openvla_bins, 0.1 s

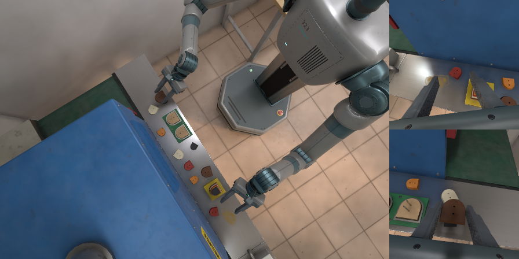R -171 -169 1071, -56 43 71, -55 -83 8, 53. L 160 342 954, -41 62 67, -80 -60 5, 68. Base. Camera 1143, 1 -10 -100

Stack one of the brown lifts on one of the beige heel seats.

136 142 124 128 128 128 87 128 128 128 128 128 128 136 128 128 128
